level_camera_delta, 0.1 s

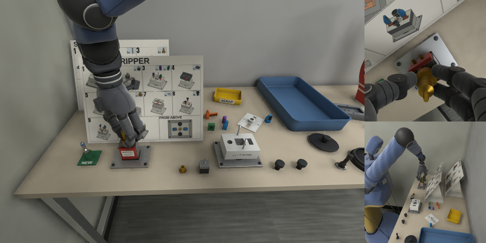R -171 362 368, 0 100 0, 80 1 -59, 20, tips 0 -23 175, 15 18 176, -15 19 176. Camera 461, 0 64 77, 100 0 0

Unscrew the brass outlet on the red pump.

R500499498501450501486t500521491i500488495m500486495
